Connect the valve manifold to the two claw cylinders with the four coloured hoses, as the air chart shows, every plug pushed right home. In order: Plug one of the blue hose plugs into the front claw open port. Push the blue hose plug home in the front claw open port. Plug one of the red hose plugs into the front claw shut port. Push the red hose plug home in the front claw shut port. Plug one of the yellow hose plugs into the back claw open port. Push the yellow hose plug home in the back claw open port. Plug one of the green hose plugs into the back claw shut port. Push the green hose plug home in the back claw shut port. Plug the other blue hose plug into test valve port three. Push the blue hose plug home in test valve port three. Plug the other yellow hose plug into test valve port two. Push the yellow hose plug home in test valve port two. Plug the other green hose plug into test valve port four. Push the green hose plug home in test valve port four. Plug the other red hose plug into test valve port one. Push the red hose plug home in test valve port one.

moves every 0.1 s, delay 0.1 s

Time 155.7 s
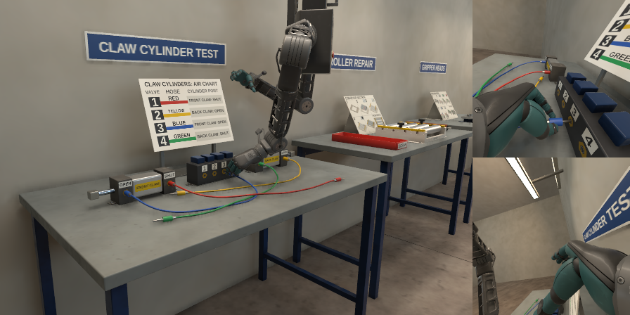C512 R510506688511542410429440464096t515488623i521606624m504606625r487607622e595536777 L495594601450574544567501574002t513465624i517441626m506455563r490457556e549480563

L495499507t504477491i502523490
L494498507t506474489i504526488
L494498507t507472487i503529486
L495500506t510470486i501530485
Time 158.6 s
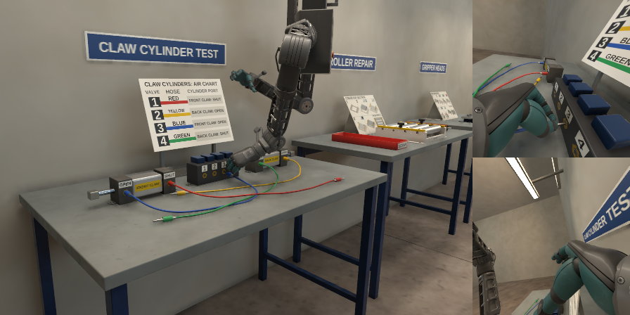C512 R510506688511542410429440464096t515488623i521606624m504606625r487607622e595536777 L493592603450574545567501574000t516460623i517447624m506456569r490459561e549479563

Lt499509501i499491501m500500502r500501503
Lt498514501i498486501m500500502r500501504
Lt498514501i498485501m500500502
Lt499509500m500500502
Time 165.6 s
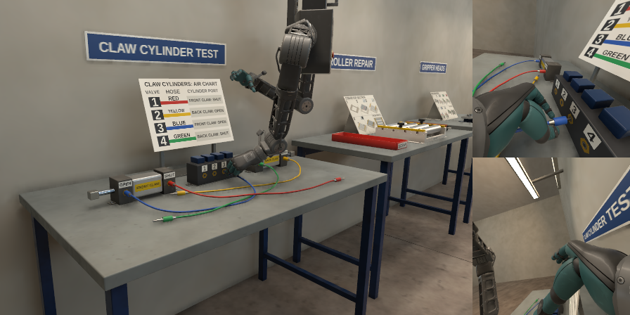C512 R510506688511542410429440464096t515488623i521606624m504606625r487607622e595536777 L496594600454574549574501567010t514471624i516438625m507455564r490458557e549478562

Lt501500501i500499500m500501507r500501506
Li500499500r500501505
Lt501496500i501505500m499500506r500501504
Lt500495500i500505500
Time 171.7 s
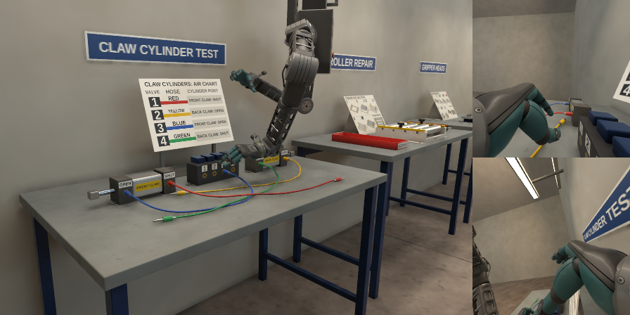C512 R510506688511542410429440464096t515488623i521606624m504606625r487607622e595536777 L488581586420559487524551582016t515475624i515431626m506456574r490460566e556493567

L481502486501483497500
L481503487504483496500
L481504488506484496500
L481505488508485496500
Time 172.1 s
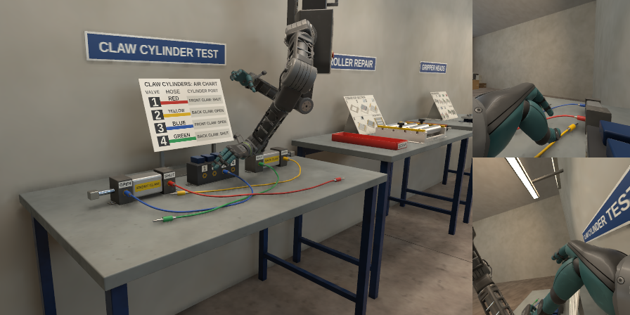C512 R510506688511542410429440464096t515488623i521606624m504606625r487607622e595536777 L479583579430564468502547588016t515475624i515431626m506456574r490460566e554500571

L481506488510486496500e498509506
L481507489511487496500e503511507
L482507489512487496500e505514509
L482508489513488497500e508517512
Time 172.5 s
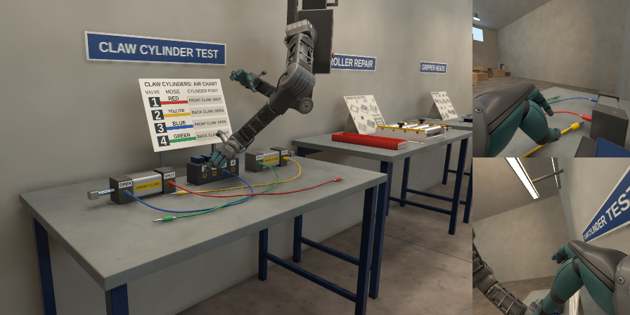C512 R510506688511542410429440464096t515488623i521606624m504606625r487607622e595536777 L473585574440572466488535593016t515475624i515431626m506456574r490460566e554503573

L482509489513489498500e514525519
L483510489514490498500e517532527
L484511489514490499500e514534532
L485510489512491500500e507531533
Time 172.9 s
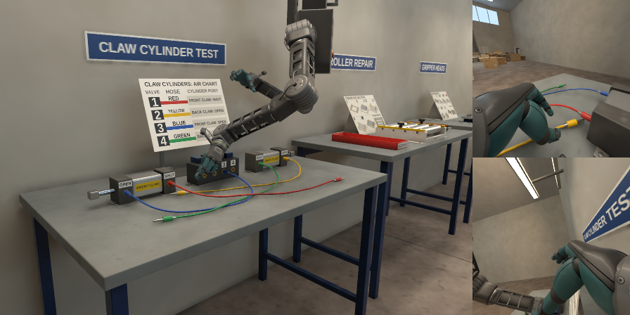C512 R510506688511542410429440464096t515488623i521606624m504606625r487607622e595536777 L465590570448581472473516595016t515475624i515431626m506456574r490460566e559513581

L486510491511493500500e501525530
L490509494509496500500e498517524
L493507496506497500500e497511518
L496504498e497506510
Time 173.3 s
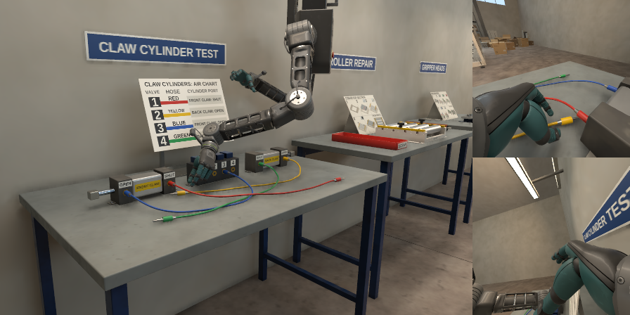C512 R510506688511542410429440464096t515488623i521606624m504606625r487607622e595536777 L460594567450585480465501594016t515475624i515431626m506456574r490460566e560524594

hold
hold
hold
hold
L494504491500503500500
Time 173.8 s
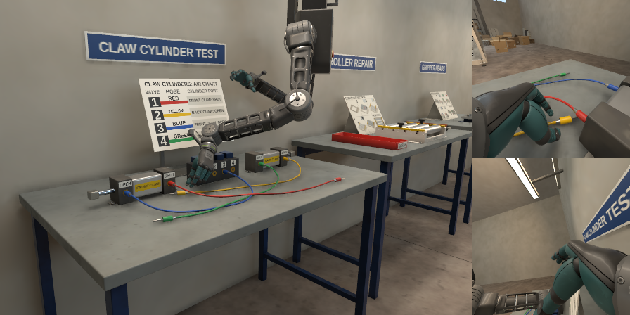C512 R510506688511542410429440464096t515488623i521606624m504606625r487607622e595536777 L459595567450585481464500593016t515475624i515431626m506456574r490460566e560526596

L487509483500505500500e491500501
L486511485500504500500e489505510
L490513494e490508516
L496512499e493508515
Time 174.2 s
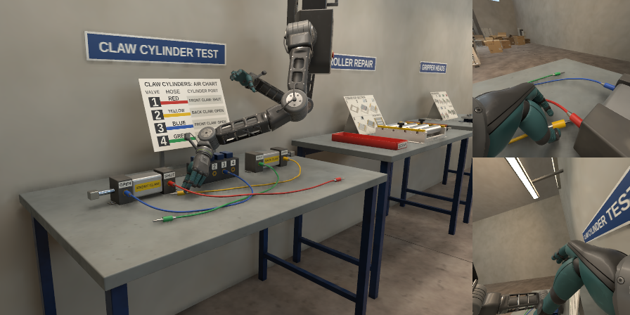C512 R510506688511542410429440464096t515488623i521606624m504606625r487607622e595536777 L454599562450585483469500595016t515475624i515431626m506456574r490460566e556526598

L499509500e497506511
L500505500
hold
hold
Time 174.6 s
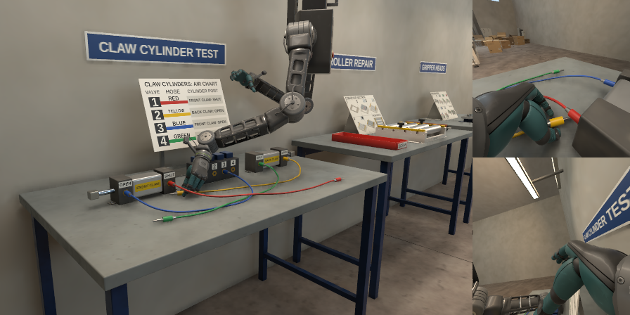C512 R510506688511542410429440464096t515488623i521606624m504606625r487607622e595536777 L454602562450585483469500595016t515475624i515432626m506456574r490460566e554529602

hold
L500501501t500496501i500506500
L501500501e501503505
Lt499496500i500507500e502503506
Lt499494500i500506500
Lt499494500i501506500
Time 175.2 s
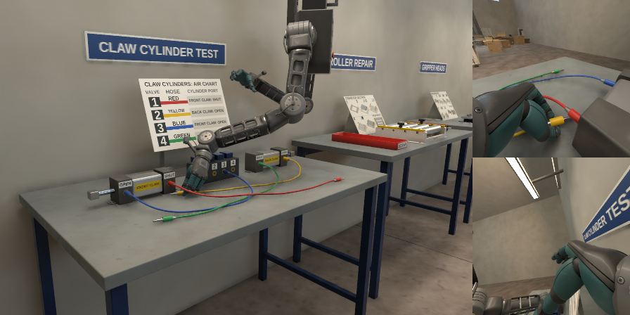C512 R510506688511542410429440464096t515488623i521606624m504606625r487607622e595536777 L454602562450585483469500595010t516471625i515437626m506456574r490460566e555529604

Li501507500
Lt500494498i501507498
Lt501483494i503518493m500500498r500500498
L501500500t502472488i505527486m500500497r500500497
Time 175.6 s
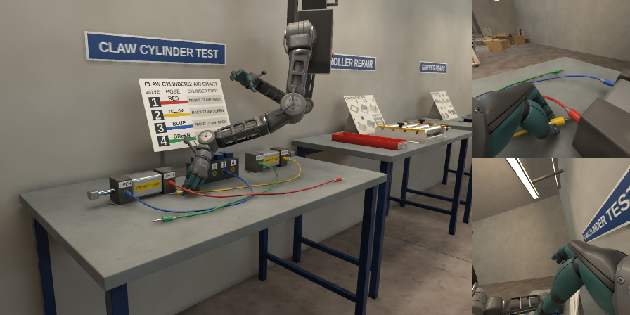C512 R510506688511542410429440464096t515488623i521606624m504606625r487607622e595536777 L454601562450585483469500595004t516468625i516442626m506456574r490460566e555529604

L505497502t502475490i504522489m500500497e507503505
L511494504t501484495i502513495m500500497r500500497e515506511
L516494505t502486495m500500497r500500497e520508514
L518494504m500500497e522507514
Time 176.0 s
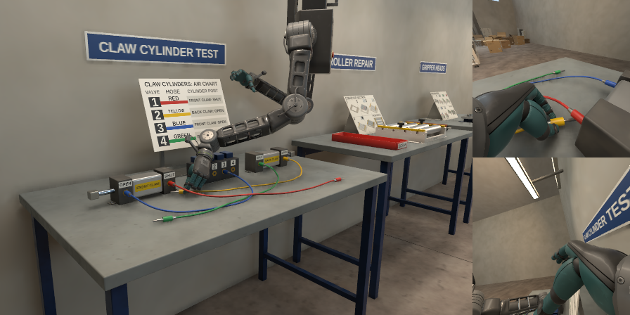C512 R510506688511542410429440464096t515488623i521606624m504606625r487607622e595536777 L457600563450585484469500595003t515467624i517442626m506456570r490460562e560532607

L513492503497501502500m500500497r500499497e519504509
L506489501494502505500
L504487501491503507500m500500497r500499497
L506484501489504508500
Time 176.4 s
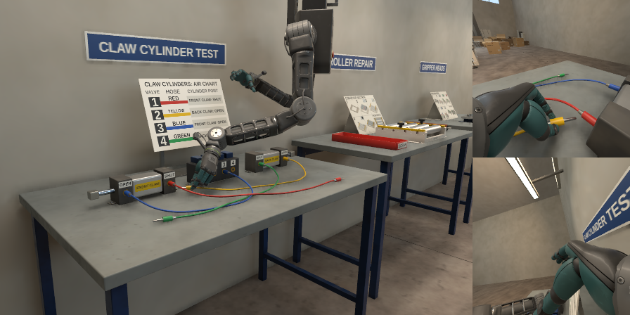C512 R510506688511542410429440463096t515488623i521606624m504606625r487607622e595536777 L461597564447582481470503595003t515467624i516442626m506456567r490459559e566533610

L510483502488506509500t503486496m500500497r500499498
L513484502488508509500t503484495i503516494
L517486502488509509500m500499498r500499499
L519487502488509509500t503481493i503518492r500499499
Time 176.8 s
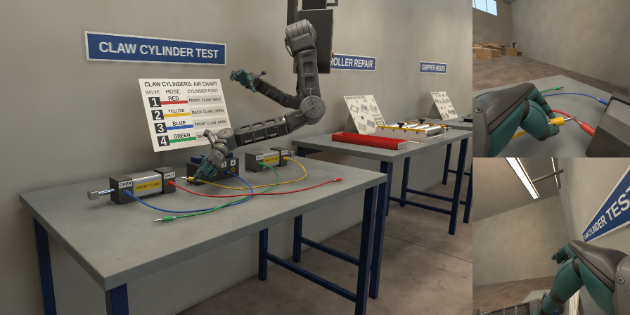C512 R510506688511542410429440464096t515488623i521606624m504606625r487607622e595536777 L466588564433569473479517596003t516467624i517442626m507456564r490458556e580530608

L522489503489510508500t503478492i503521491
L523491503489512507500t503475490i503524489
L525493503490513507500t504472488i505526487e529483486
L526495504490513506500t504469487i506528486e526481484
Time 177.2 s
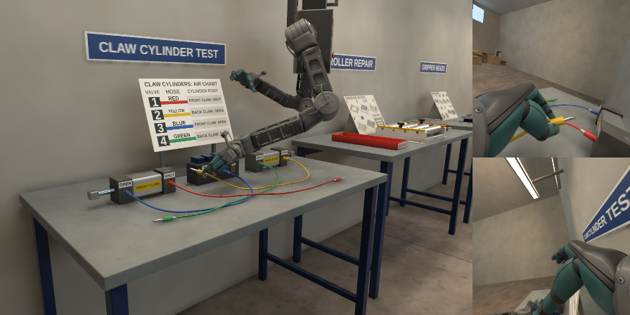C512 R510506688511542410429440463096t515488623i521606624m504606625r487607622e595536777 L475583566422557474491531595003t516467624i516443625m507455563r490457555e593525604

L526497505491514504500t504473489i505526488
L526499507492515502500t503477491i504522490
L525501507492515500500t504474489i505525488
L524503508492515499500t503481494i503518493m500500499
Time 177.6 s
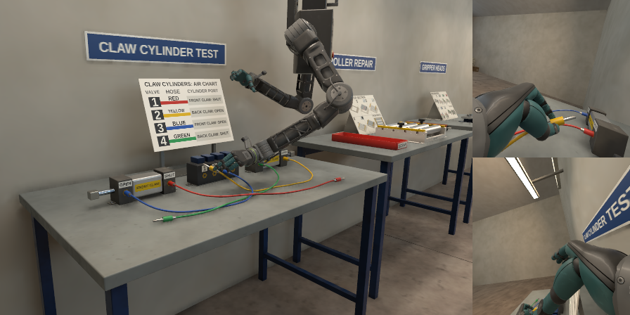C512 R510506688511542410429440464096t515488623i521606624m504606625r487607622e595536777 L485582568415550483507542591003t516467624i516443625m507455563r490457555e600518599

L521505511493515497500t502486496i501514495
L518507513494515495500
L513508514494514493500
L509509515494513491500
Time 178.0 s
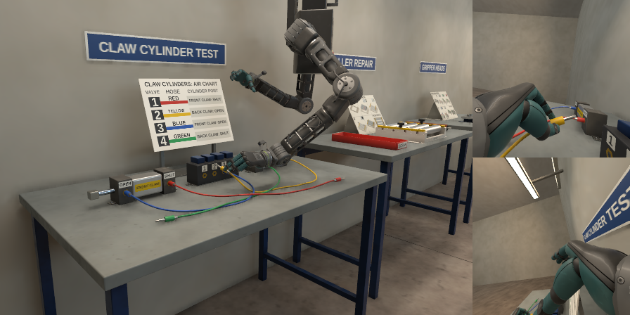C512 R510506688511542410429440464096t515488623i521606624m504606625r487607622e595536777 L494584573415553497528550582004t516467624i516442626m507455562r490457555e604509591

L502511518495512490500
L497512520495511489500
L492511519495510489500
L490509517496508490500e494500496
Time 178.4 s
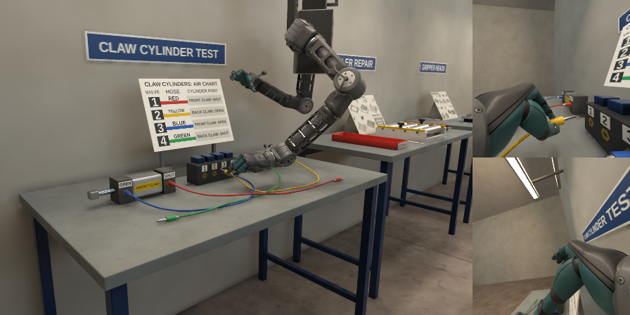C512 R510506688511542410429440464096t515488623i521606624m504606625r487607622e595536777 L496590582426566507552551569004t516467625i516442626m507455562r490457555e604506587

L490507513497505492500e494502498
L491505510498503494500
hold
hold
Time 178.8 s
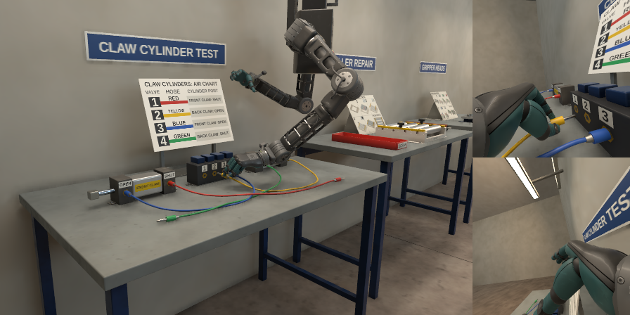C512 R510506688511542410429440464096t515488623i521606624m504606625r487607622e595536777 L492593587434574509562547563004t517467625i516442626m507455562r490457555e602507587

L500500500
hold
hold
hold
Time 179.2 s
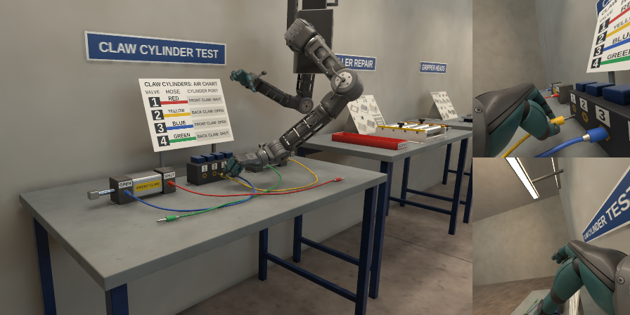C512 R510506688511542410429440464096t515488623i521606624m504606625r487607622e595536777 L492593588434574509562547563004t517467625i516442626m507455562r490457555e602507587

hold
hold
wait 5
L500500500499500499500
L498500501498502498500
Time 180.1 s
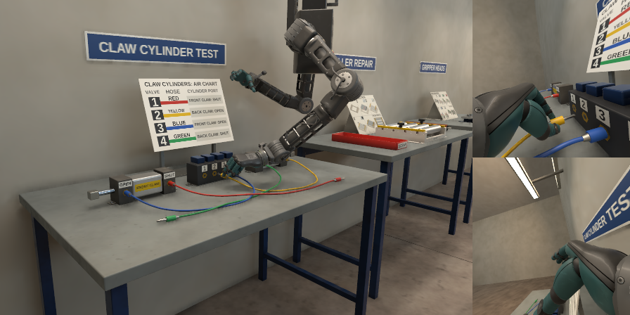C512 R510506688511542410429440464096t515488623i521606624m504606625r487607622e595536777 L492593587434575509562547563004t517467625i516442626m507455562r490457555e602507587

L496500503497503497500
L495501504496504497500
L496501504496503497500t500485495m500500501
L498500502498502498500
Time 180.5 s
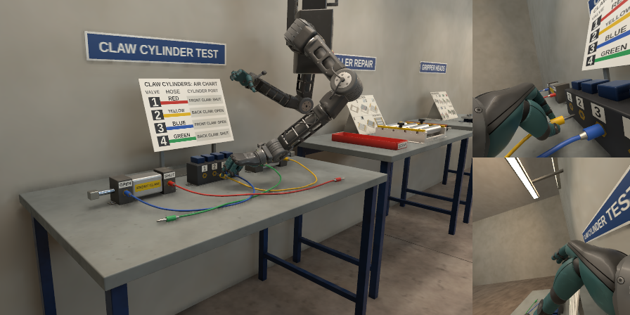C512 R510506688511542410429440464096t515488623i521606624m504606625r487607622e595536777 L490593589437577508566547558004t517467625i516442626m507455562r490457555e601507586

L499500501
hold
hold
hold
hold
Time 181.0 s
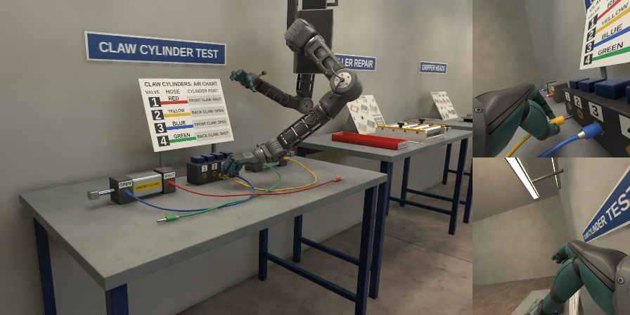C512 R510506688511542410429440464096t515488623i521606624m504606625r487607622e595536777 L490594589438578508568547557004t517467624i516442626m507455563r490457555e601507586

hold
L500500501
L499500503
L497500504499500500500
L496500504
L496499504
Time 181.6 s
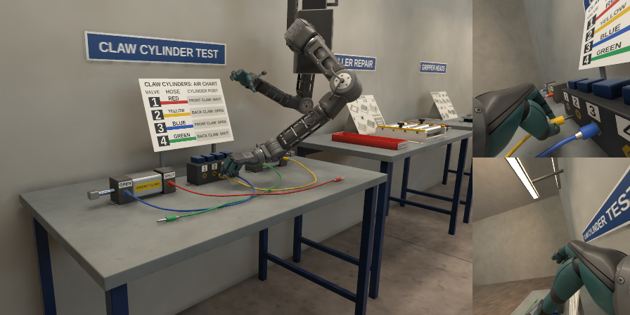C512 R510506688511542410429440464096t515488623i521606624m504606625r487607622e595536777 L489594590438578508568548556004t517467624i516442626m507455563r490457555e601508587

L496499505
L496500504t499486495
L496500504
hold
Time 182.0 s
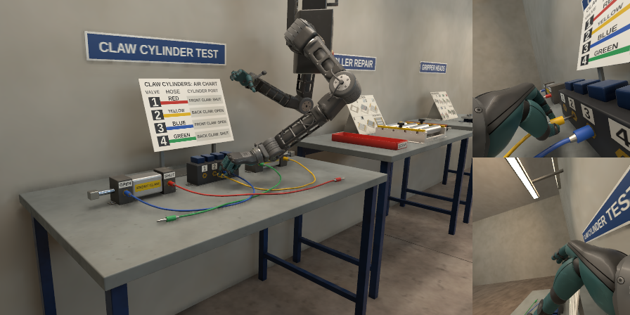C512 R510506688511542410429440464096t515488623i521606624m504606625r487607622e595536777 L488593592438578508568548556004t516467624i516442626m507455563r490457555e600509588

hold
hold
hold
hold
L498501501
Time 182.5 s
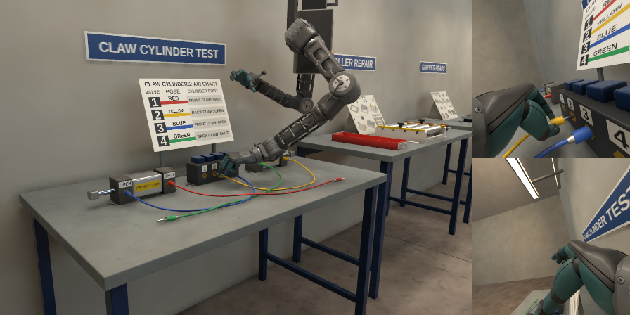C512 R510506688511542410429440464096t515488623i521606624m504606625r487607622e595536777 L487593592438578508568548556004t516467624i516442626m507455563r490457555e600509588

L496501503t500485495i503515494
L495501504
L495501504
L495500506t501481494i503519493
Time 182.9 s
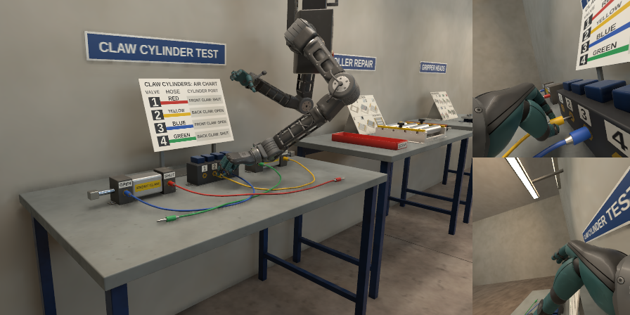C512 R510506688511542410429440464096t515488623i521606624m504606625r487607622e595536777 L486594593438578507568548556004t515467624i516442625m507455563r490457555e600510589

L495499507t502478492i503522491
L495499508t504475490i504525489
L495499507t506472488i503528486
Lt508469486i502530483
